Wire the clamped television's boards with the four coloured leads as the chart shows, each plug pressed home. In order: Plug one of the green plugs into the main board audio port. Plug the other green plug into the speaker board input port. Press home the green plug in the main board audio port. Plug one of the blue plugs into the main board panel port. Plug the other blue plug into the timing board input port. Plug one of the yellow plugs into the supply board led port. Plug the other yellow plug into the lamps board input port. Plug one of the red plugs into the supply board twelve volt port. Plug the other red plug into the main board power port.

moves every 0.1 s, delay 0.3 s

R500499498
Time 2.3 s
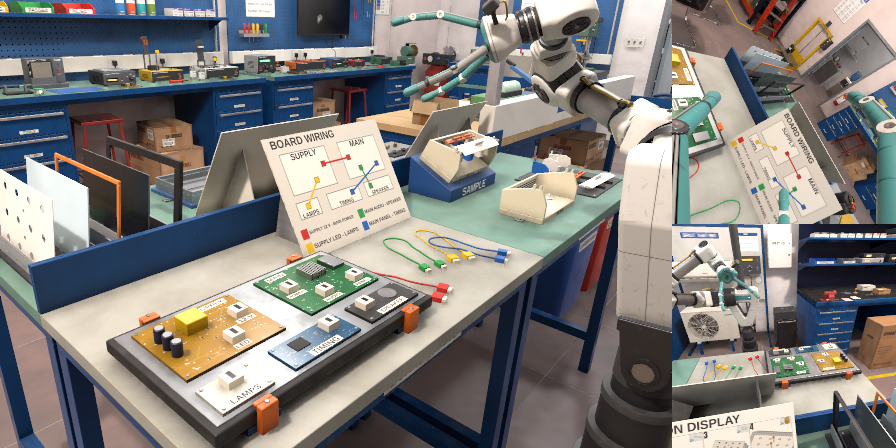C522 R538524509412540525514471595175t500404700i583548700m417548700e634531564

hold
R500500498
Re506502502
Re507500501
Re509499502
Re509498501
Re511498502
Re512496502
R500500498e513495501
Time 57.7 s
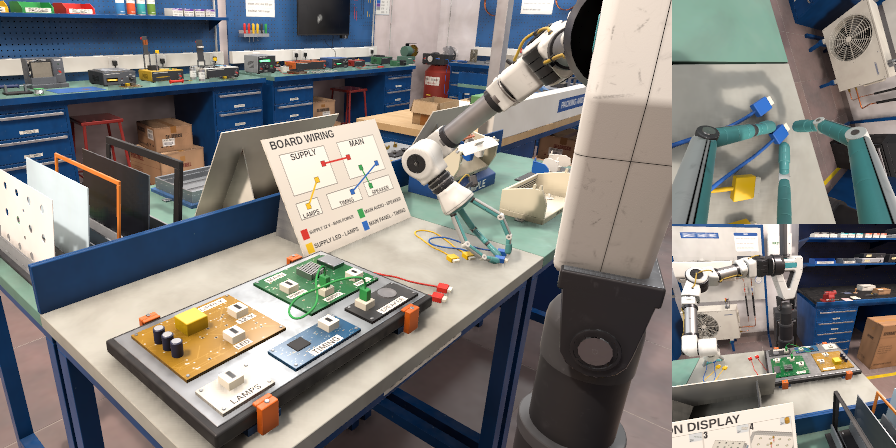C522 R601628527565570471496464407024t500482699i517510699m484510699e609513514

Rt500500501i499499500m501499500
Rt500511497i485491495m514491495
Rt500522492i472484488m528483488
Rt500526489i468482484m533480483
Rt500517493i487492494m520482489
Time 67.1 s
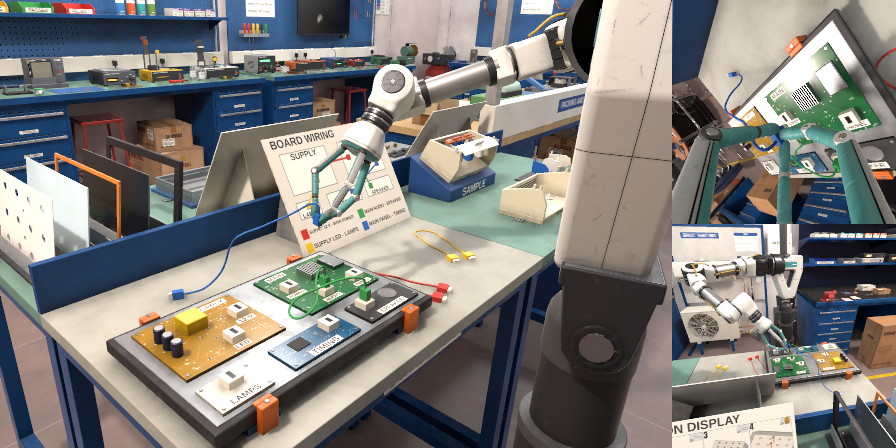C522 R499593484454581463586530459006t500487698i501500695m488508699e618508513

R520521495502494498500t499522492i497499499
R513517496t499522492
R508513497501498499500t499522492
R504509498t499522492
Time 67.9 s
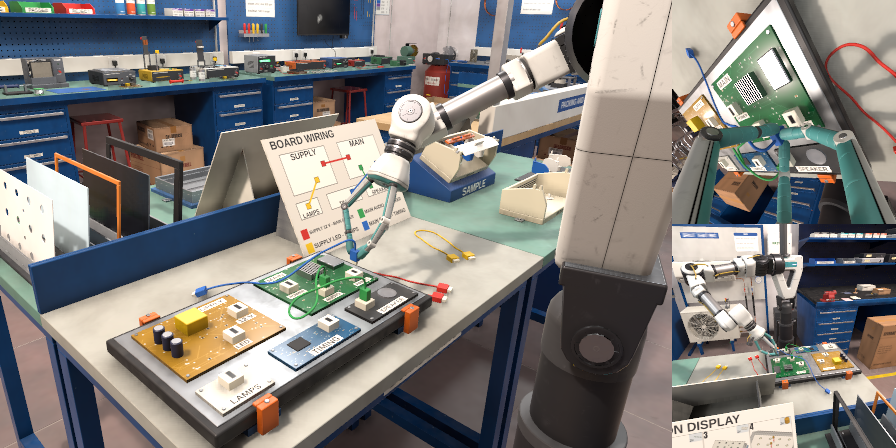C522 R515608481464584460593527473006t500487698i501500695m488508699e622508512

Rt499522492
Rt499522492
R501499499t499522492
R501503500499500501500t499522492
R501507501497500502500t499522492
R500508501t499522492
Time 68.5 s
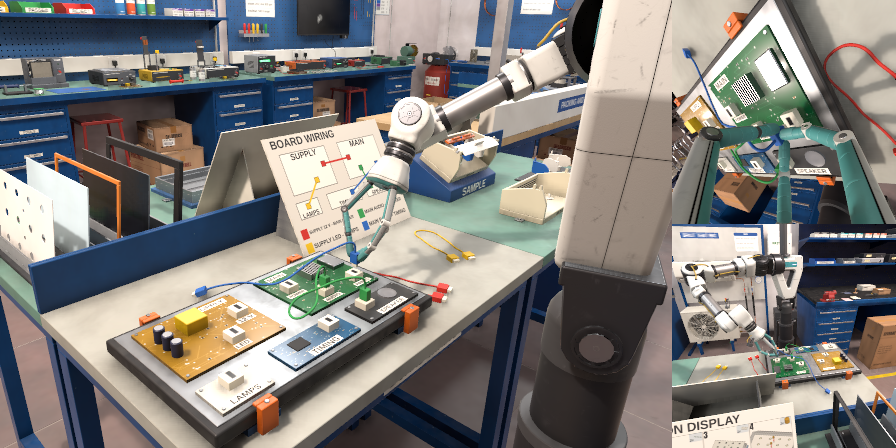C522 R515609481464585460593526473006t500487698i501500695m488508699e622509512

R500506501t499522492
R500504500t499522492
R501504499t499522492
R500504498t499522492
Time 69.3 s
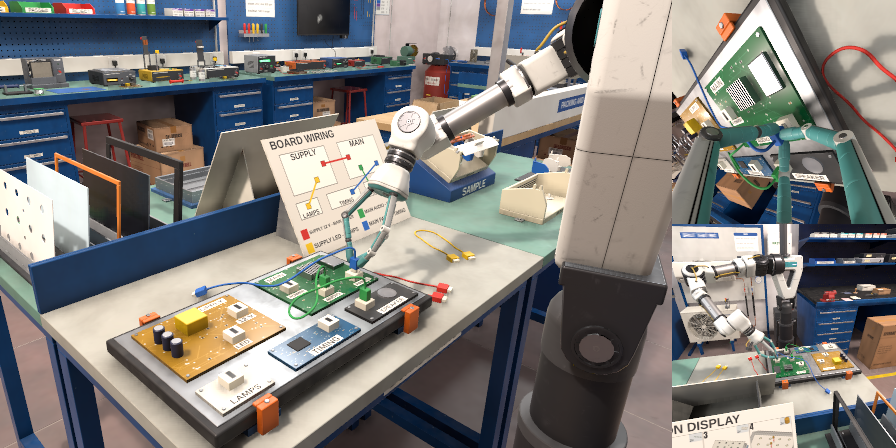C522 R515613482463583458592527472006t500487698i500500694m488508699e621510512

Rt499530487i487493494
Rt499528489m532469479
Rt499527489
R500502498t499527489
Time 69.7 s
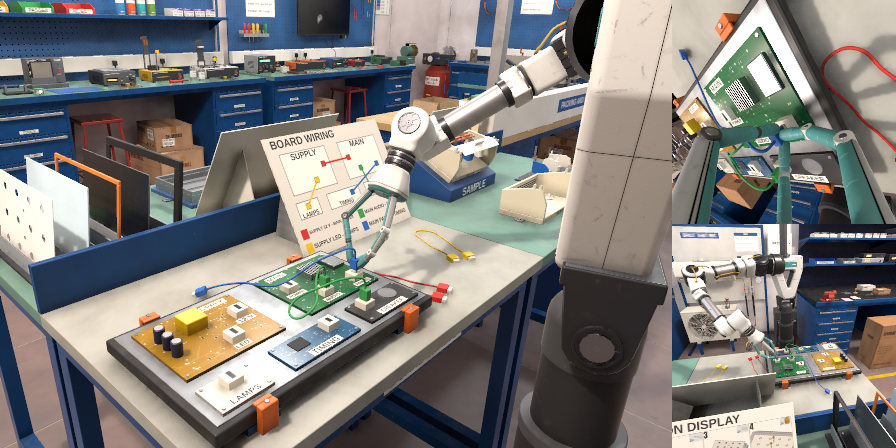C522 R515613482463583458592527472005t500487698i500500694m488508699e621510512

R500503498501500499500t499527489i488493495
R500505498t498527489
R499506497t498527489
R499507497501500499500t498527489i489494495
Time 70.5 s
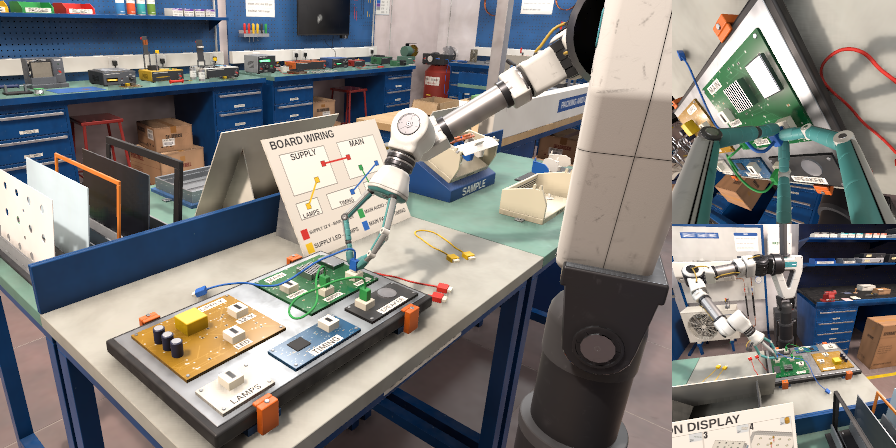C522 R515614482463583458592527472006t500487698i500500694m487507699e620510512

Rt498527489i491494496
Rt498528488
Rt498528489i492495497
Rt498528488
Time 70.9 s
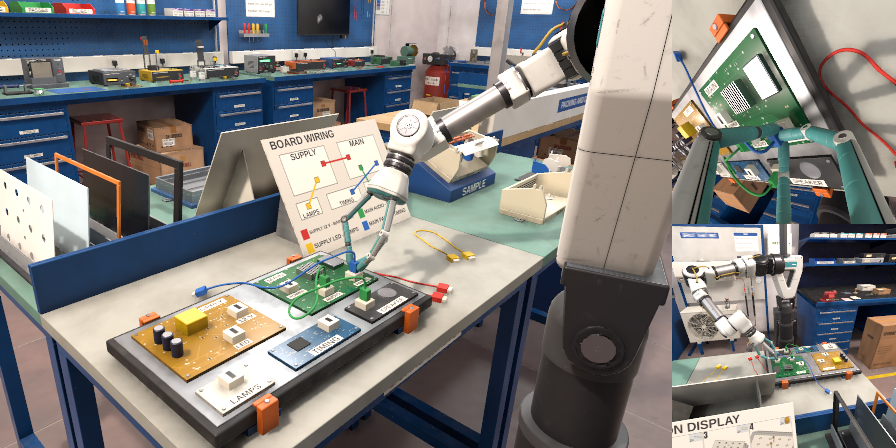C522 R515615482464584460592527473006t500487698i499499694m487507699e619511512

Rt498528488
R499505497501500498500t499521492i494497498m527479485
R499501496504499495500t500507498i498499500m509492497
R498497495508499492500t500499500i501500500m500500501
R497494494511499489500t500499500i501501500m499500500
R497493494513500487500t500499500i502502500m498500500
R497492495512500489500t500499500i502502501m498500500
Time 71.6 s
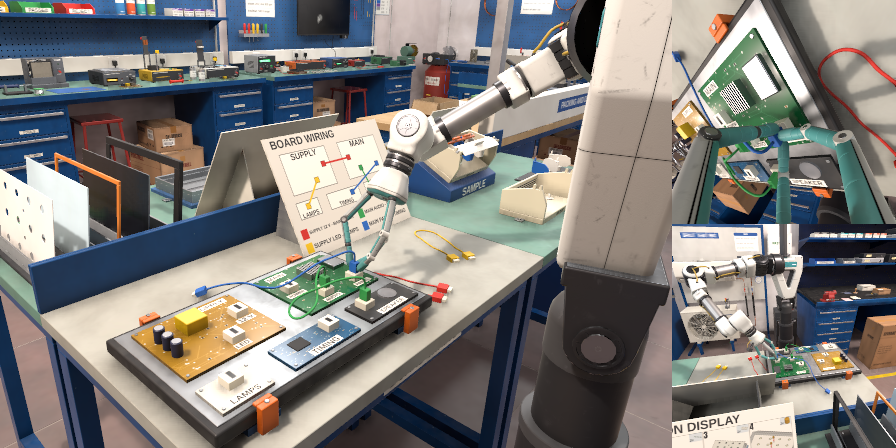C522 R515615482465585460593526473007t500486698i499499693m487507699e619511512

R498491496511500491500i501501500e482497505
R498489496510500491500
R498486496512500489500
R498483495514499487500m501500500
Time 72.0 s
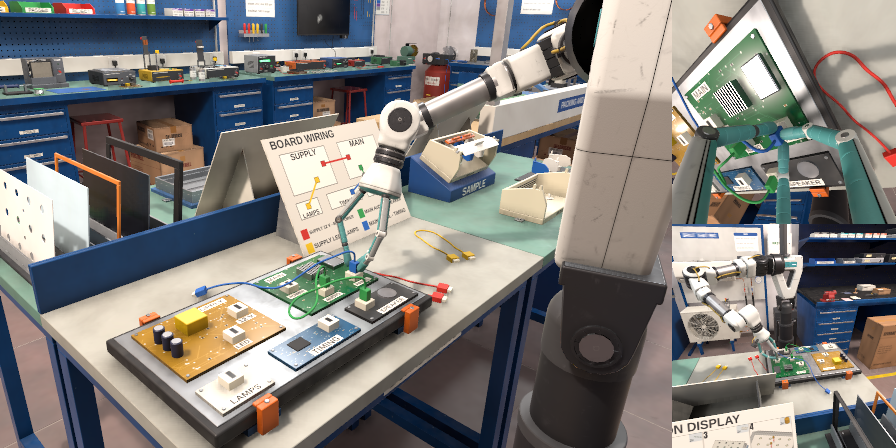C522 R515614482476593471595518476011t500483699i502501694m485508699e614511514

R496481495516498486500t500501499
R494478495516495487500i502501501
R492476497514491489500t500500501i509505504m499501500
R489474497511486492500t500499501i511507504
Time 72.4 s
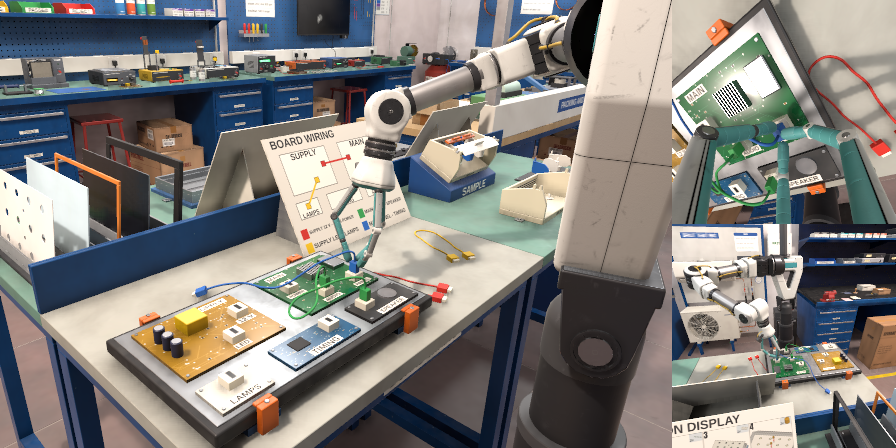C522 R515611482486598483597510478012t500483698i502501694m484508699e606510515

R487473497508481495500t500498501i510506503
R485473497506478497500i506503502
R484475497505476497500i503502501
R481479497504475498500
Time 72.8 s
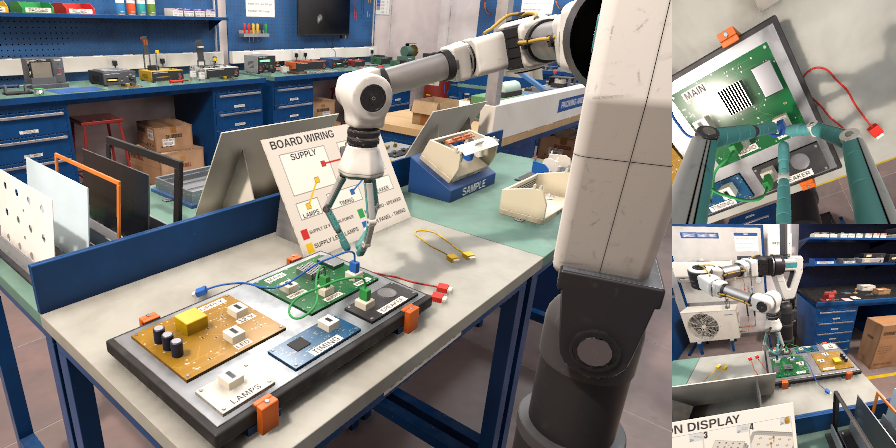C522 R514604482499600499599501487018t500483699i510506697m484509699e593509516

R477484497504475498500
R474489497504475499500
R471493497504476499500
R470497497504476499500
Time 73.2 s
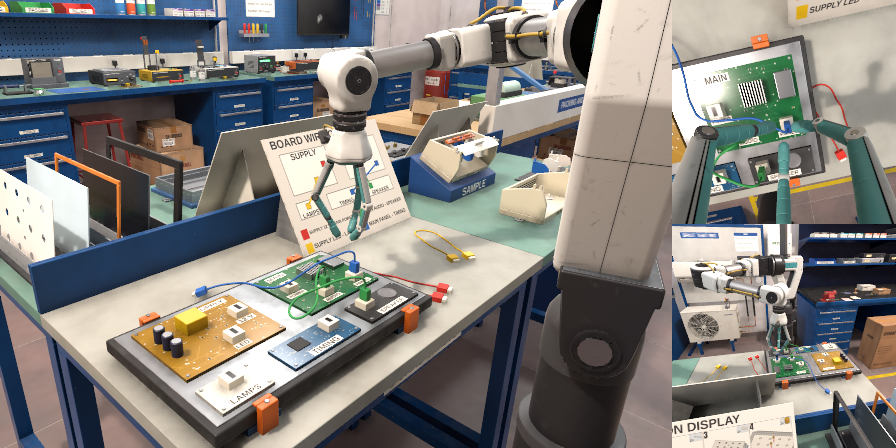C522 R508596482502600505599498513024t500481699i516509699m484509699e585507516

R470499497505476500500
R469499497505475501500e475497495
R470499497505475501500e477496495
R469498497504475501500e479497495
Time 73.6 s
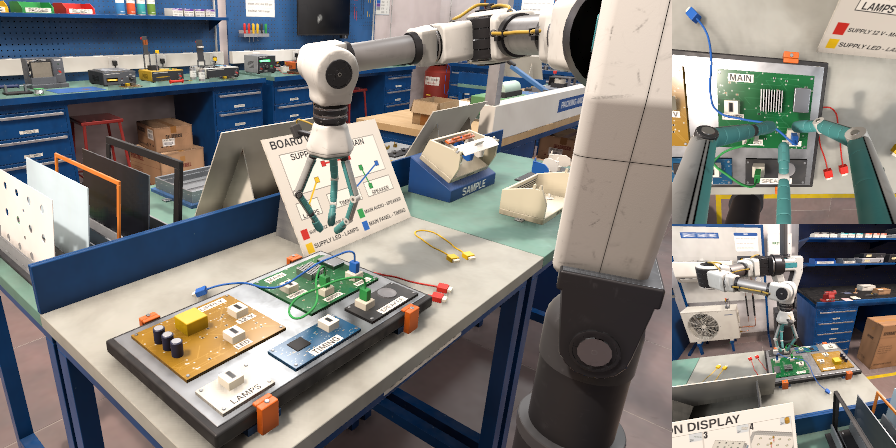C522 R499593482501600510592495540024t500481699i516509699m484509699e576506515

R470499497504475501500e481499495
R470499497504475502500e481499494
R470499497504475502500
R470498497504476502500
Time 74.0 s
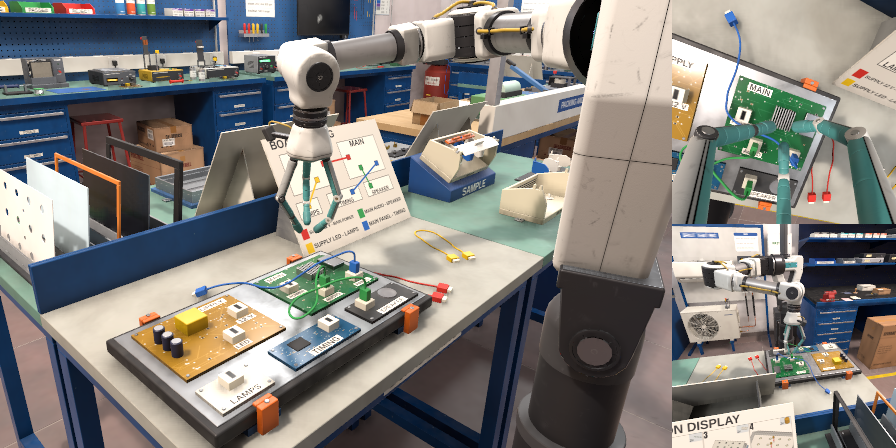C522 R489593481497599515577493563024t500481699i516509699m484509699e567505513

R470499498504476502500
R470499498504475503500
R470499498504475503500
R470498498504475504500
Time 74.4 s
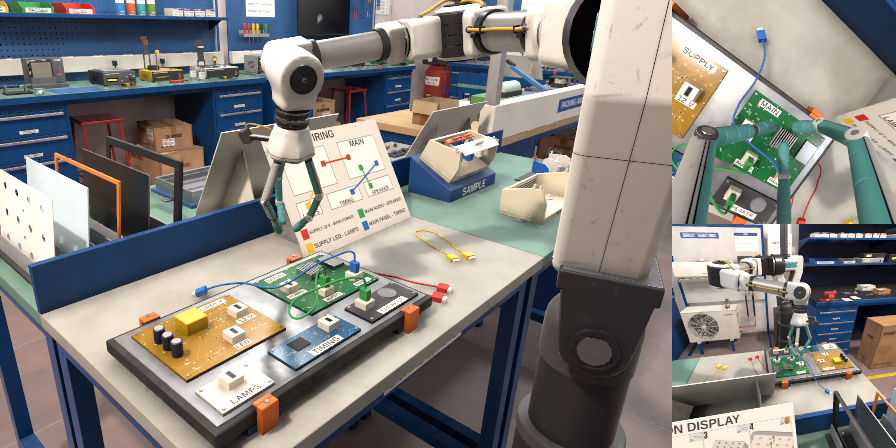C522 R478593481492598517556490582024t500481699i516509699m484509699e560505511

R470499498503476504500
R471500498503476504500
R472502498503475504500
R474507499503475504500
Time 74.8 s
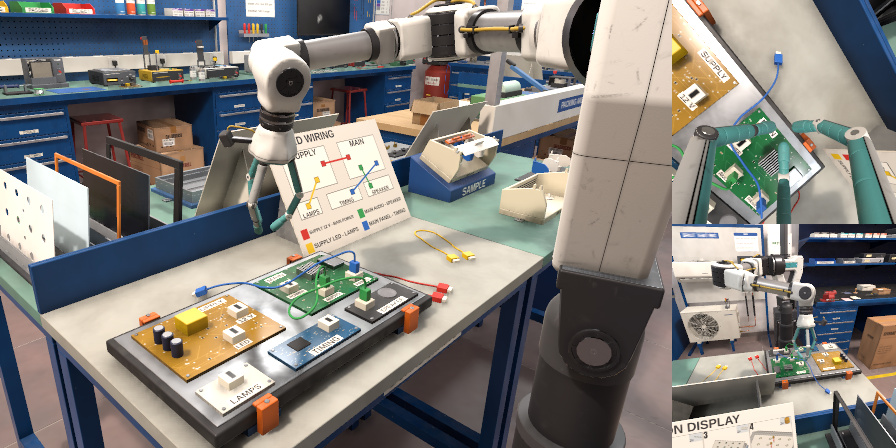C522 R468593480484597518532488594024t500481699i516509699m484509699e556505509

R476511499502475504500
R479516500502476504500
R480519500502475504500
R481522500502475505500
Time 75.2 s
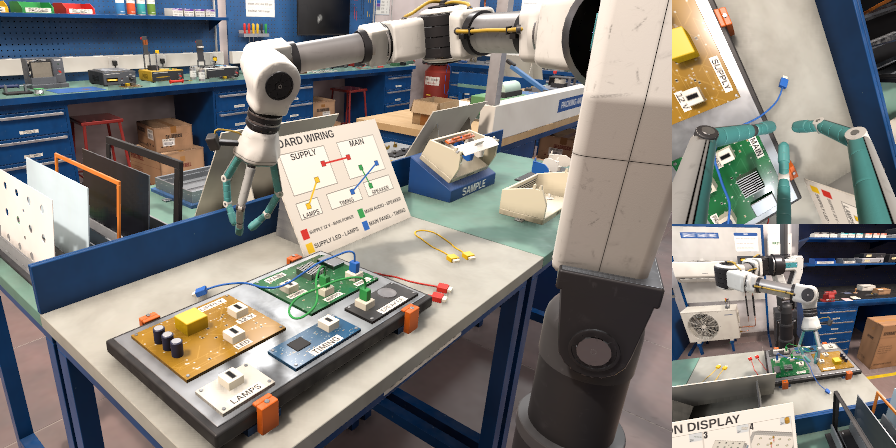C522 R457595480475596515502485599024t500481699i516509699m484509699e553507508

R481523499501475505500
R481524500501476505500
R481524500501478505500
R483527500501481504500e494517495
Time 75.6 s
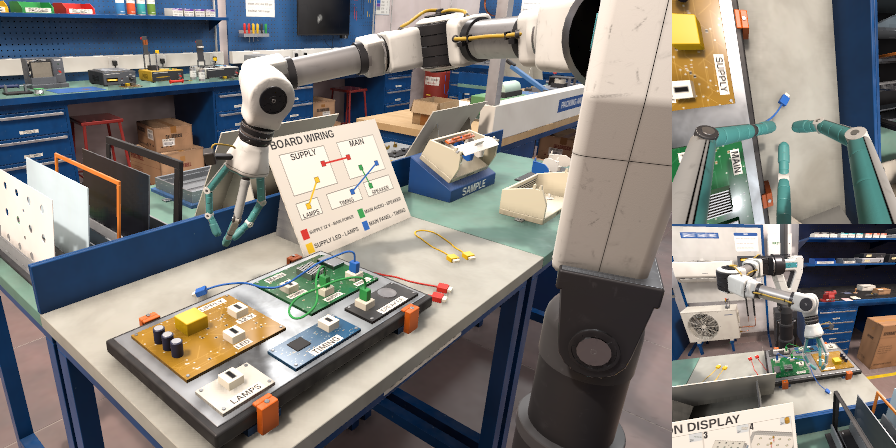C522 R450600480468594509478484596024t500481699i516509699m484509699e552510508

R485528499500485503500
R488530499500490502500
R491529498
R494524498
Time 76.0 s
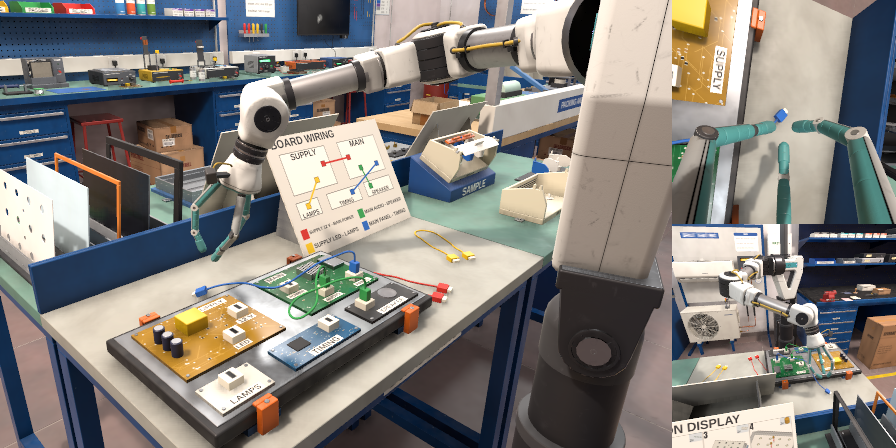C522 R443610479462593500453481586024t500481699i516509699m484509699e551517506

R496516499
R498508498
hold
hold
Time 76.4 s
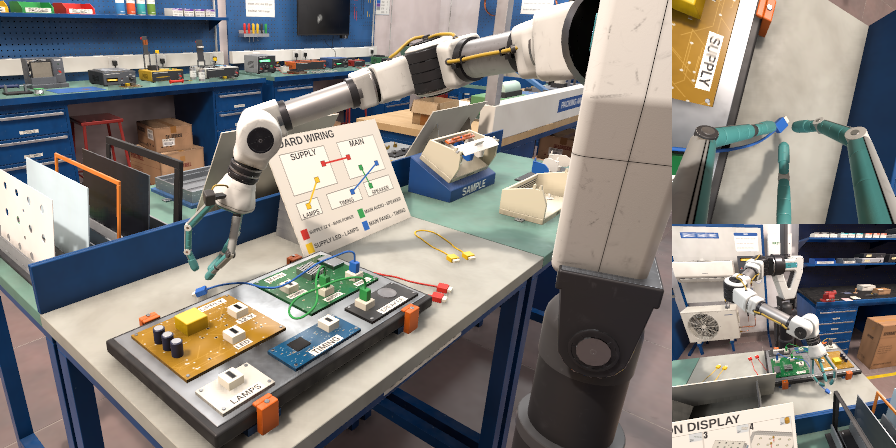C522 R440619479462592497448481583024t500481699i516509699m484509699e549521504

hold
R499502499
R498506500500499500500
R496511500
R494513500
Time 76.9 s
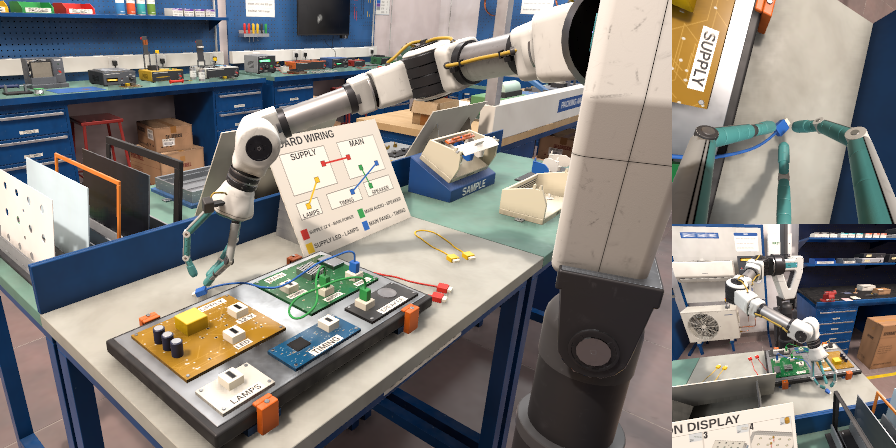C522 R439621479461592497448481583024t500481699i516509699m484509699e548522504

R494513499
R495511498
R498509498
R499506499
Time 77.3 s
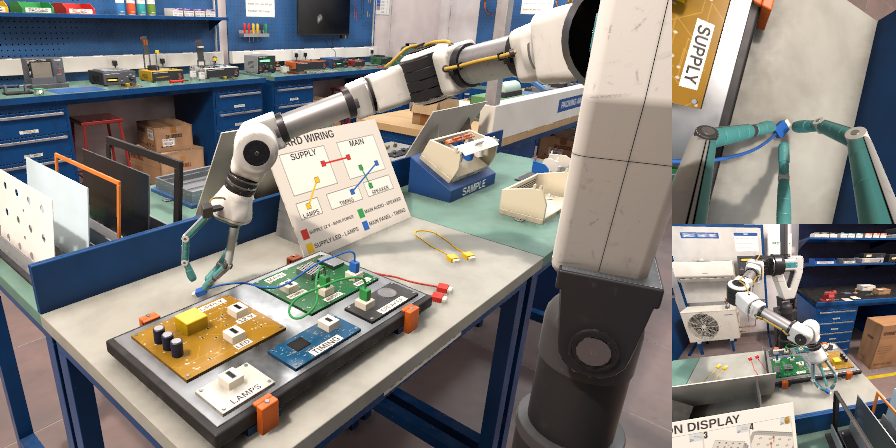C522 R437625480461592496447481583024t500481699i516509699m484509699e546525502

R500503499
hold
R500499498
hold
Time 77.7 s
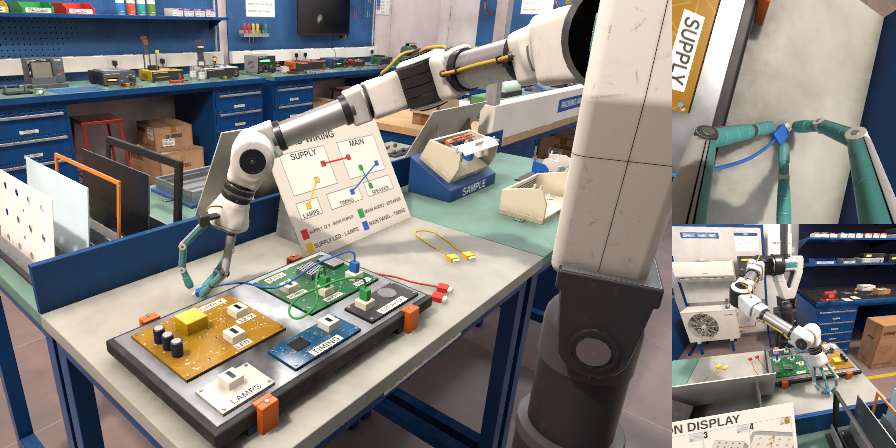C522 R436628480461592497447481583024t500481699i516509699m484509699e545527501

hold
Rm501500500
Rt500507498i491495497m510495497
Rt500501500i499499500m501499500
Rt500504499i495497499m506496498
Rt500515495i484491493m518487492
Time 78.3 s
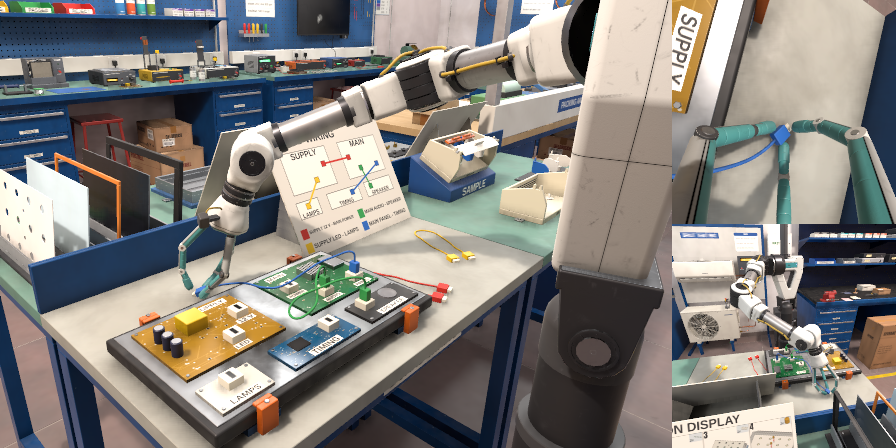C522 R436628479461592497447481583024t500481699i516509699m484509699e545527501

Rt500526490i471483485m531481484
Rt500523491i479488490m526481486
Rt500516494i489493495m520483490
Rt500513495i492495497m516483491
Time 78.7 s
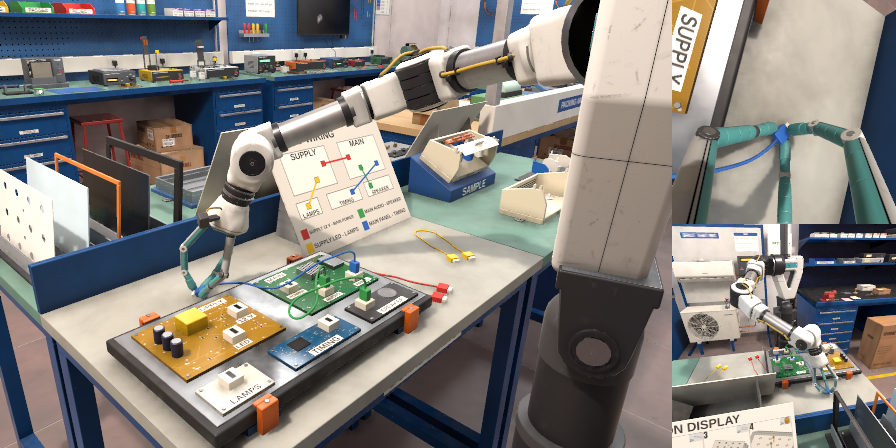C522 R436628479461592497447481583011t500485698i507504696m490509698e545527501

Rt500513496i493496498m515483492
Rt500512496i495497499m514484493
R501499499m514483492
R501497499t500511496i496498499m512484493
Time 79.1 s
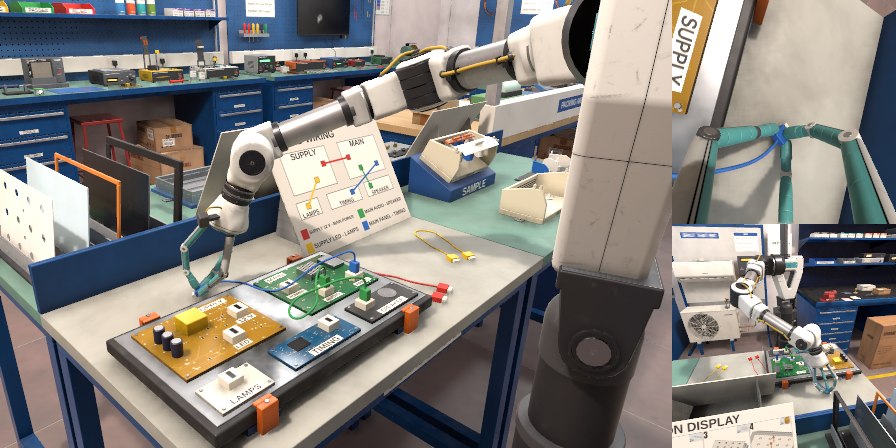C522 R436628479461592497447481583008t500486698i504503694m490509698e545527501

R501494499i497499499m511484493
R500491498t500508498i500501501m507485495
R500488498t500507498i504503502m506487496
R500489498i503503502m506487496
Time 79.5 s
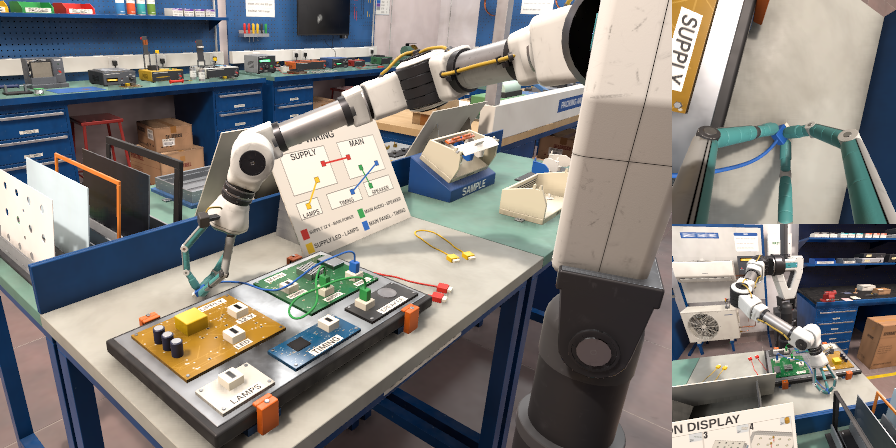C522 R436628479461592497447481583009t500485698i504503695m489508698e545527501

Ri499499499m507489496
R501496499t500509497i496497498
Rt500510497i496497498m508488495
Rm508487495
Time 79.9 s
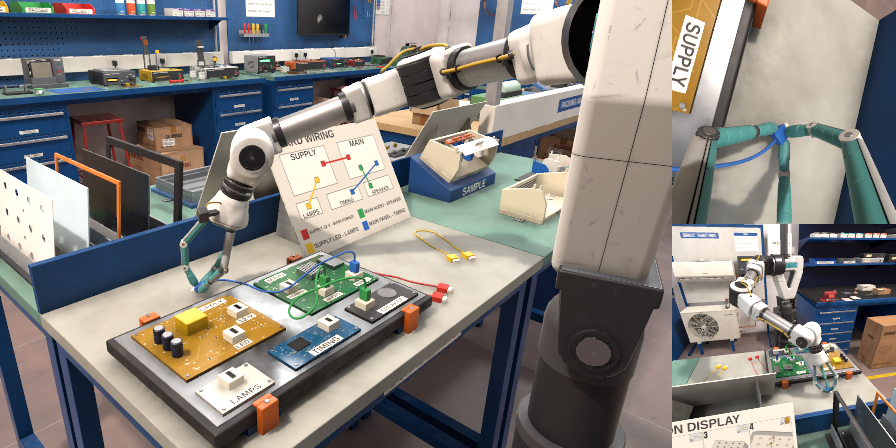C522 R436625479461592497447481583012t500484698i507505697m488507698e545525501

Rt500511497m509487495
Rt500513495i495497498m512485493
R501497498t500521492i485491493m521479488
R501494498t500523491i482489491m525477486
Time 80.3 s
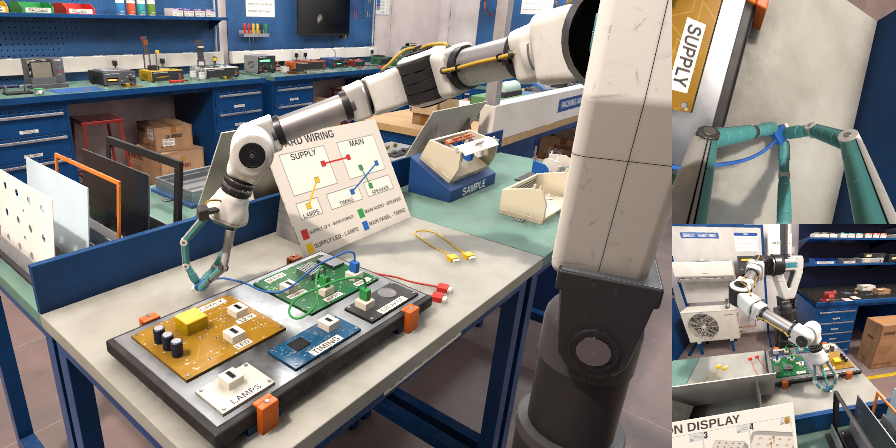C522 R436625479461592497447481583010t500484698i504503695m488507698e545525501

R501489498500501500500t500523491m526476485
R501484498500504499500t500518494i491494496m519479489
R502479496500508497500
R503475495500512495500
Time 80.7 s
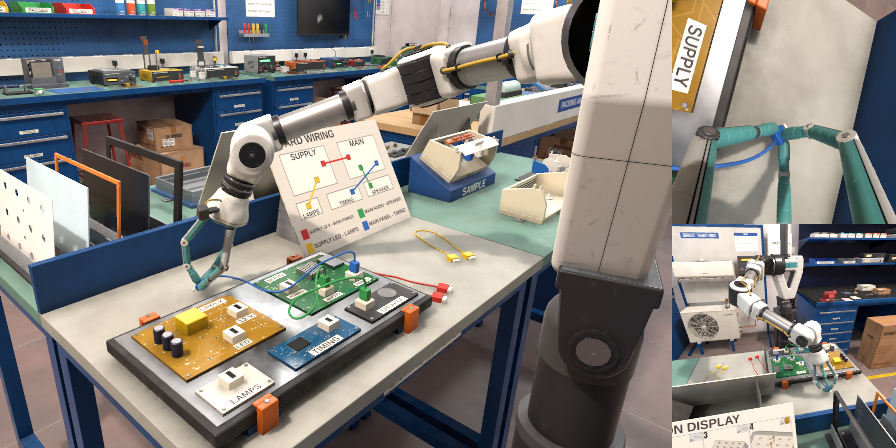C522 R436624479461592497447481583007t500485698i501501694m488507698e546524502

R505473493500516493500t500518493
R505471493500520492500
R506471492499522491500
R506471492499523491500
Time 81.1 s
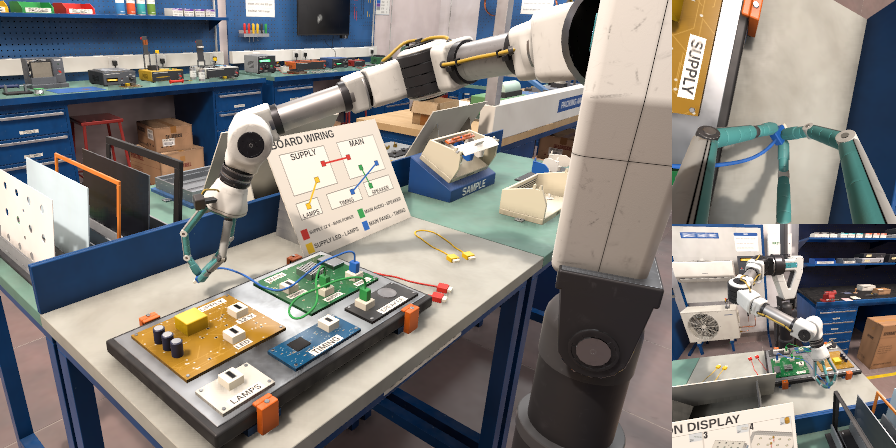C522 R437619479463593499453482586007t500485698i502501694m488506698e545521502

R506471492498522491500
R506471493497522491500t500519493i492495496m520479488
R506471493496522491500
R507472493496523491500
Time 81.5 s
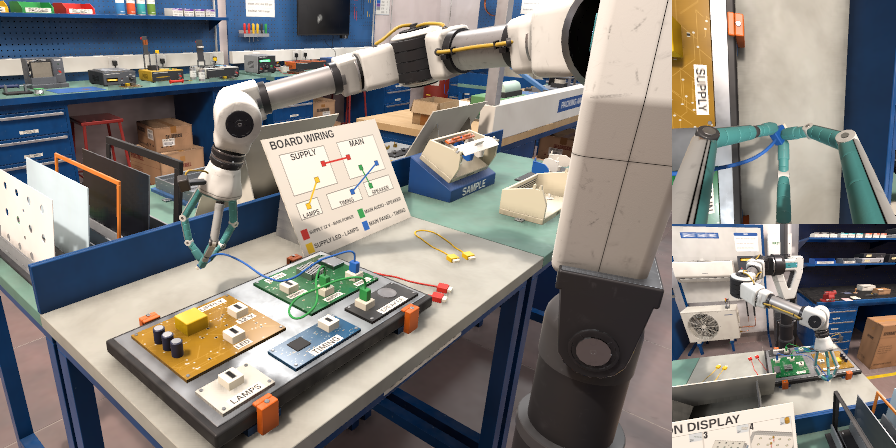C522 R439610478472596506473486595007t500485698i502501694m488506698e540515501

R510475491496523492500
R513480489495523492500i493496497
R519486486495522493500e499493500
R523492484494522493500
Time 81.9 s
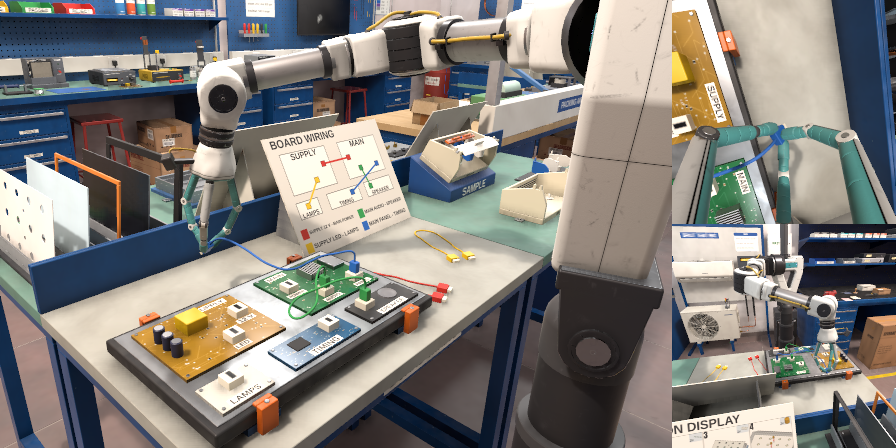C522 R442601476484598508496492600007t500485698i502501694m488506698e536510498

R526496482494522493500
R528497482493523494500
R529498481493523494500
R529499481492523495500
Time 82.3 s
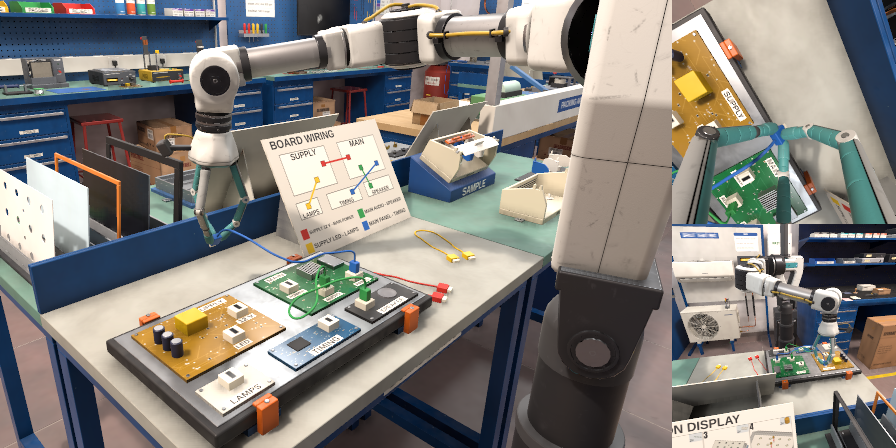C522 R448596472494600505521496598008t500485698i502501694m488506698e535508498

R529499481492522495500
R530499481492522495500t499519493i494496498m520478488
R530499481492522496500
R530499481491523497500
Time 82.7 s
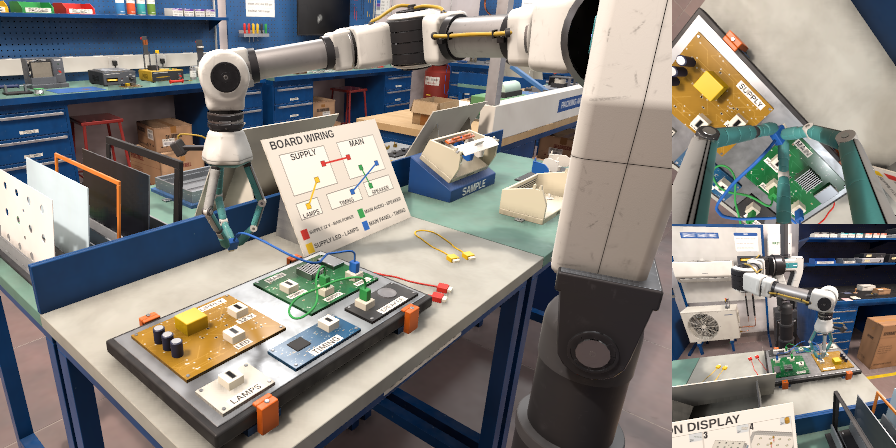C522 R457596466501600498546502589008t500485698i502501694m488506698e539508500

R530499481491523497500
R531500481491522498500
R531500481491522498500
R531499481490522499500
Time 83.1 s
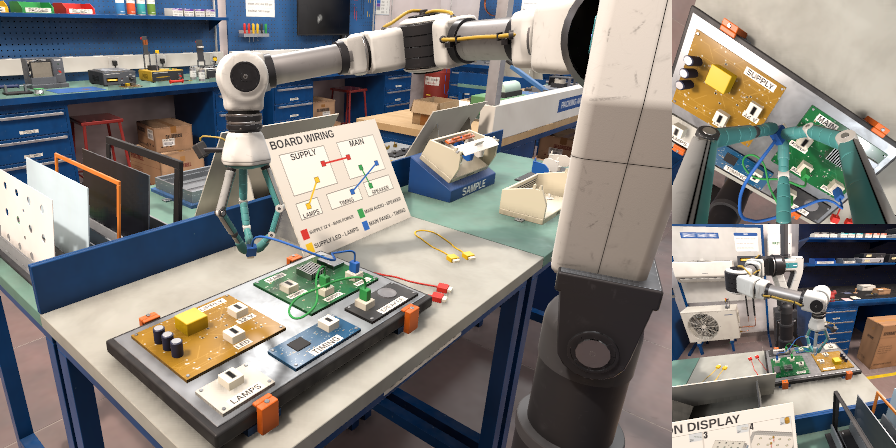C522 R467596460503599488567507574008t500485698i502501694m488506698e545510504

R531499481490523500500e539503514
R531500481490523500500t499520492i495496497m520477487e540502513
R532500481491522501500e543504512
R532500481491522501500e545505511
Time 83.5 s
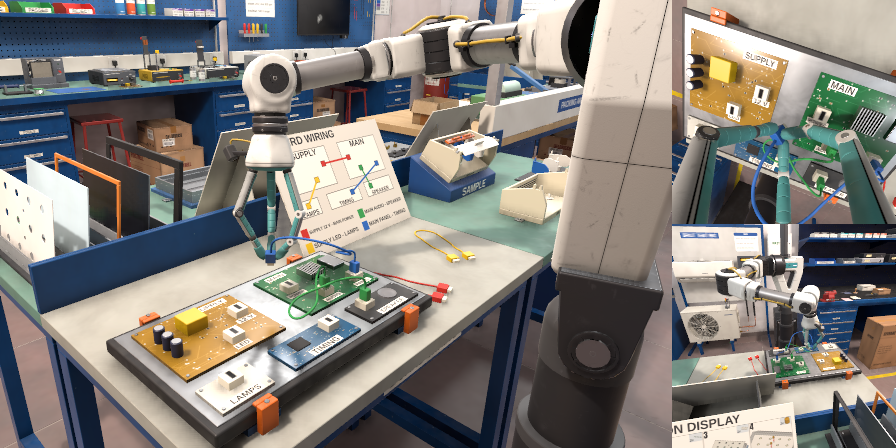C522 R477596454501598478583512554008t500485698i502501695m488506698e555513509

R532501481491522502500
R531501481491522502500t499520493i495497498m521477487
R529505482491522503500t500519494i487493494m525486489
R527508483491522504500
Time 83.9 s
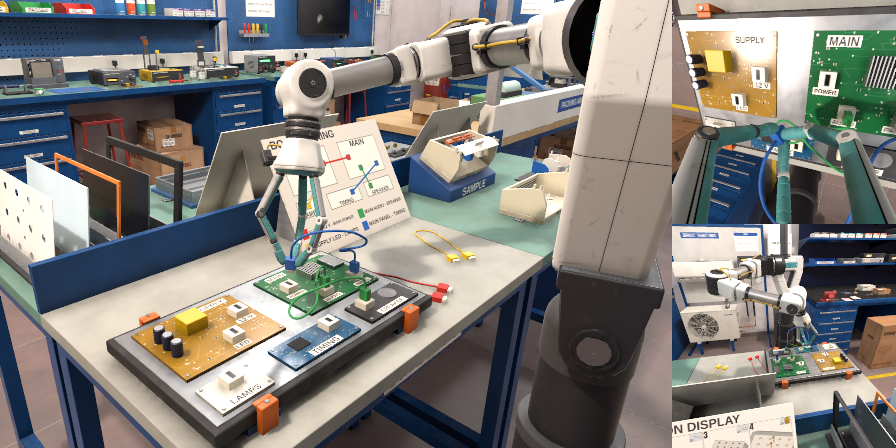C522 R488596447492594468595517527008t500485697i502501694m488506698e572514514

R525512485492522504500
R524514485492522504500
R520517487493519504500
R516519489494516504500
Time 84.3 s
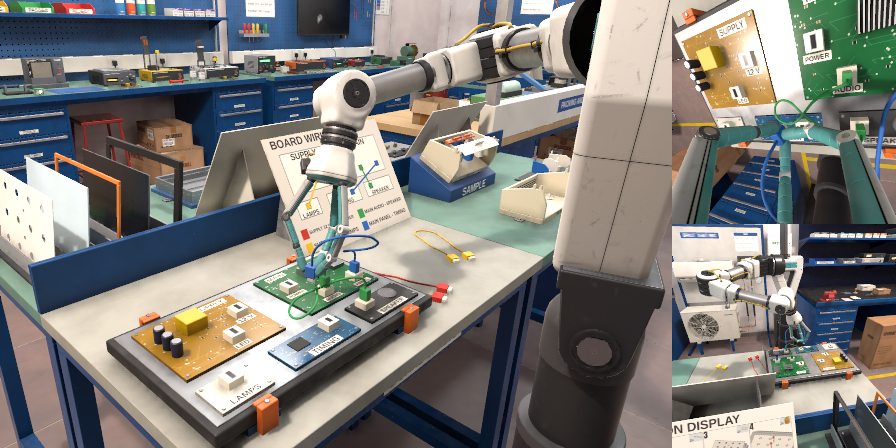C522 R495598442481591463598522503007t500486698i502502694m489509698e583515515

R511519492496511503500
R507519495
R504515496
R502511497500501500500
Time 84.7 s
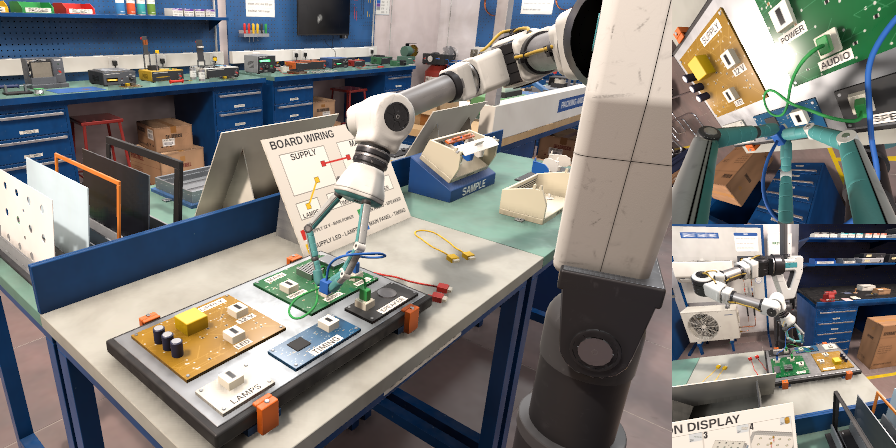C522 R501603438468587461595525480007t500486698i502502694m490509698e594517516

R501506498
hold
hold
R500499498
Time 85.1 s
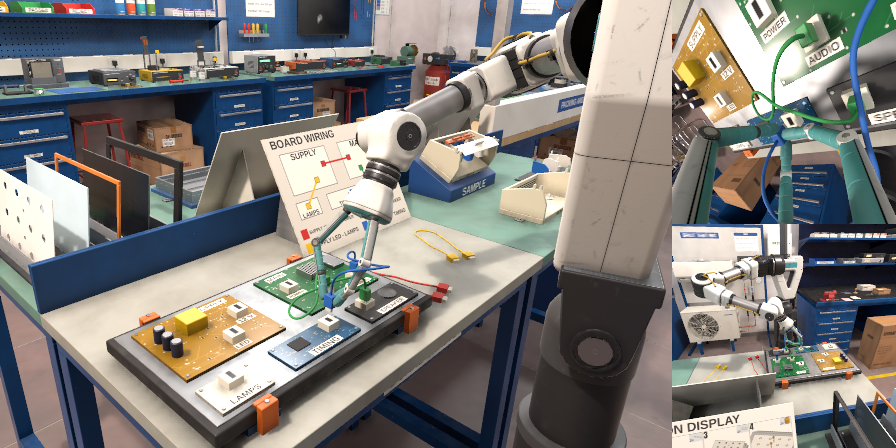C522 R503609437465585461593526474007t500486698i502502694m490509698e596519515

hold
hold
R499500498501501498500
R499501498502502495500
R497503497502503492500
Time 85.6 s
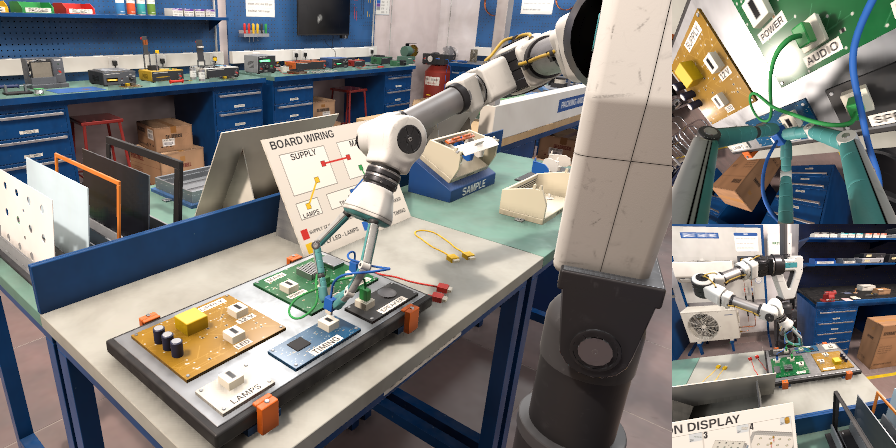C522 R503609437465585461593526474007t500486698i502502694m490509698e595519515

R497503497502503492500
R498503497501502494500
hold
R501503498
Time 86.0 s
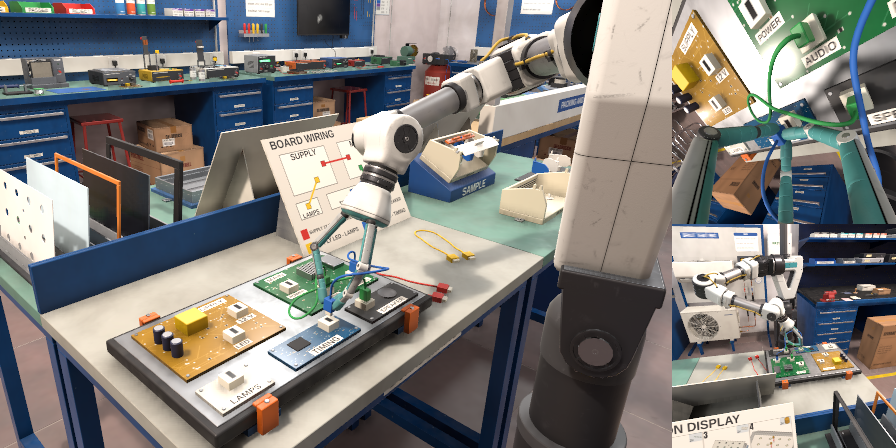C522 R503610437468587463593523472007t500486698i502502694m490509698e593519515

R501504498
R501505498
R500505498e501498501
Rt500522492i483489491m527481486
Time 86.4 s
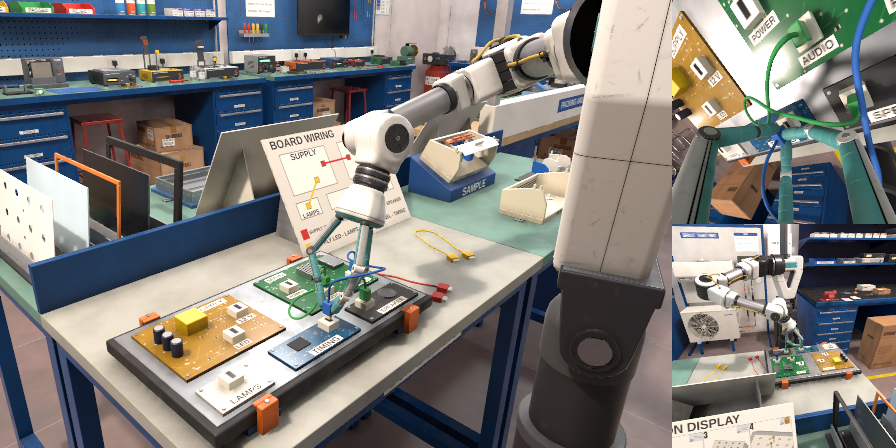C522 R502612437472589464594518471007t500486698i502502694m490509698e589520515

Rt500524490i480487489m530479484
Rt500527489i477486487m533477481
hold
Rm533477482
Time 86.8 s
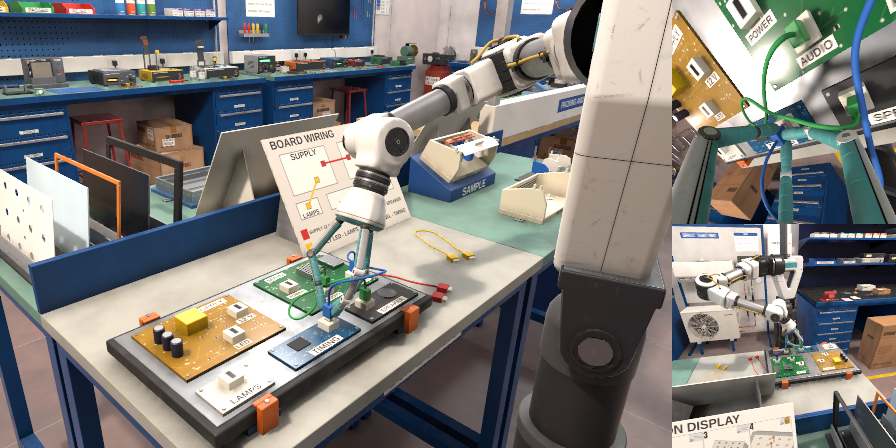C522 R502613437472589464594518471007t500486697i502502694m490509698e588520515

hold
R500502498
R500504498501500499500
R500505498
R499506497
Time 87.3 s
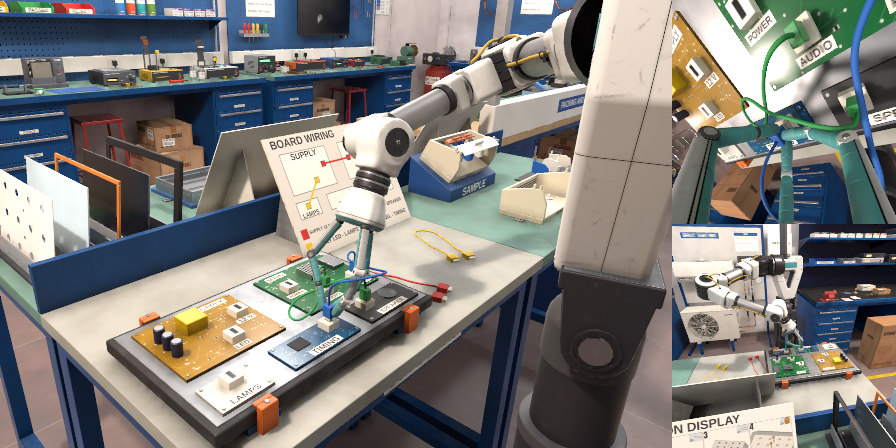C522 R502613437472589464594518471006t500487697i501502694m491510698e588520515

R499507497502500499500
R499508497502500498500
R499508497
R499505497t500517494i496496501m514484491
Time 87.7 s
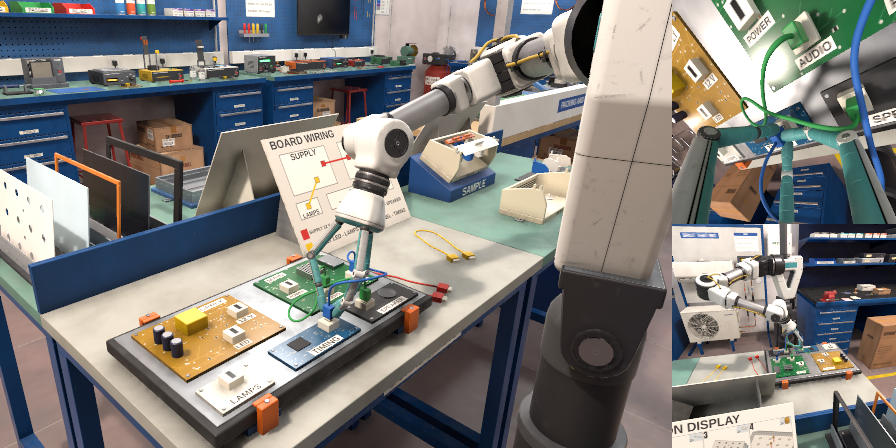C522 R502614437472589465594518471006t500487697i500502693m491510698e588520515

R501502498501500499500t500516495i499499504m509486494
Rt500489507i523512518m482501511
Rt500491507i521511517m484500511
R500500499500500500500t500493505i519510514m486499508
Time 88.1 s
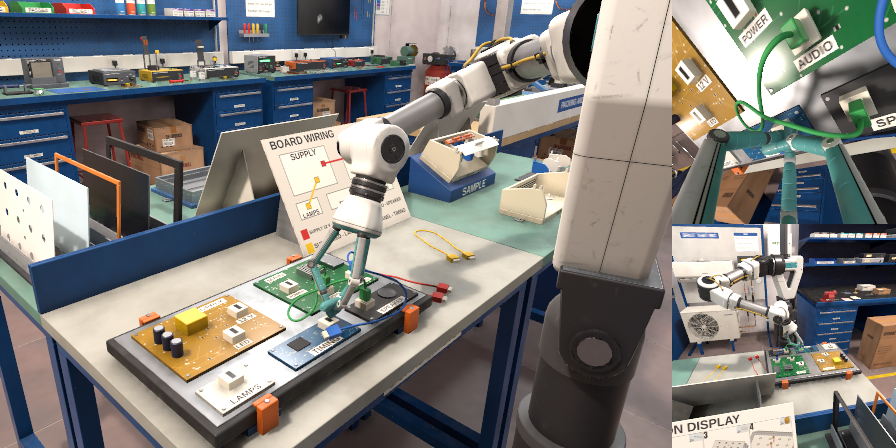C522 R502616437474590466594517471015t500502693i479489682m516500689e585521514

R498501499t500498503
Rt500496502i518509509m487498504
Rt500498501i516507507m490496502
Rt500497501i518508508m488496503
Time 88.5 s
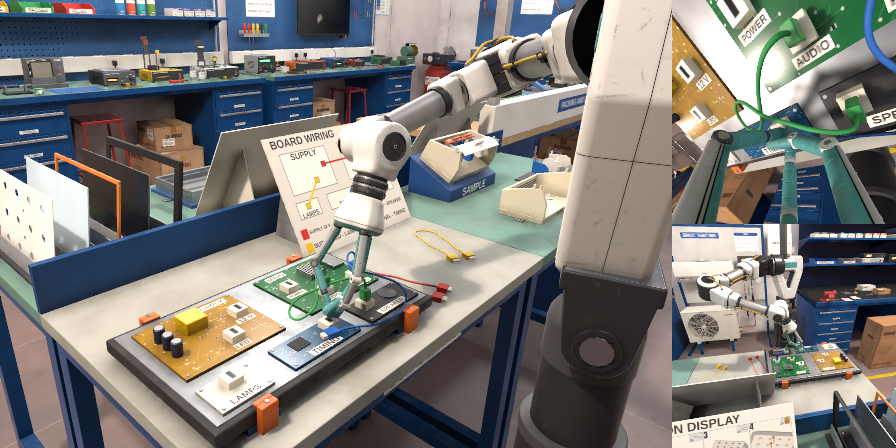C522 R503615437474591466594516471009t500499698i483492691m512503696e585521515

Rt500502499i511504505m495492500
Rt500506498i507502503m500489498
Rt500508497i504500502m502488497
Rt500509497i503500502m504487496
Rt500507497i505501503m502489497
Rt500505498i508502504m499490498
Rt500506498i507502504m500490498
Rt500509497i503499502m504487496
hold
Rt500508497i505500503m502488497
Rt500505498i508502504m499490498
hold
